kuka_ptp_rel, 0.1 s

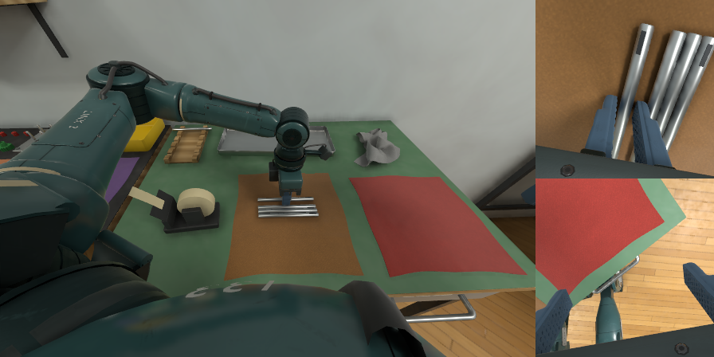R joints 129 58 -112 102 -69 97 -139, 430 -302 1021, 0 0 -100, 0 -100 0, 110. L joints 95 38 -103 110 90 -79 9, 419 129 837, 1 0 -100, -89 -45 -1, 17. Torso joints 304. Base. Head 25 45. Camera 103 34 1235, 64 30 -71, 42 -91 0

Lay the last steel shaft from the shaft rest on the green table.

; hold
